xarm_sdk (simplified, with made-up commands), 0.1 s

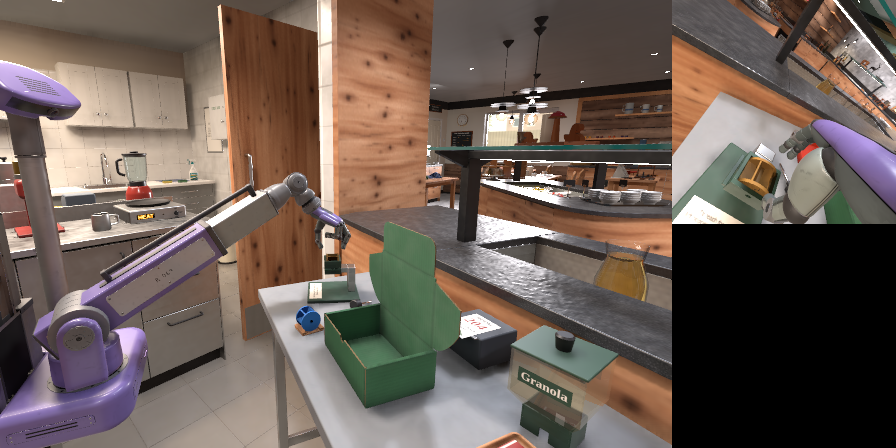R 724 104 176, 2 2 -100, 93 -36 1, 58, tips 15 11 122, 24 84 123, 6 84 122, -9 31 78, -18 32 70. Base. Camera 343 -913 482, 35 91 -21, 93 -36 -1
arm.set_servo_cartesian([724.2, 103.9, 176.0, 179.6, -1.4, 69.1])
arm.set_gripper_position(527)
arm.move_thumb(14.8, 11.2, 122.0)
arm.move_index(23.6, 83.9, 122.7)
arm.move_middle(6.0, 83.9, 122.5)
arm.move_ring(-8.6, 31.2, 78.2)
arm.move_little(-18.2, 32.0, 70.3)
base.move(0.0, 0.0, 0.0)

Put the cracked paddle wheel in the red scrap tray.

arm.set_servo_cartesian([730.0, 114.3, 177.0, 180.2, 0.2, 72.1])
arm.set_gripper_position(532)
arm.move_thumb(14.9, 11.0, 122.0)
arm.move_index(23.6, 83.7, 122.8)
arm.move_middle(6.0, 84.1, 122.5)
arm.move_ring(-8.6, 31.1, 77.6)
arm.move_little(-17.8, 32.6, 70.1)
base.move(0.1, 0.2, 0.0)
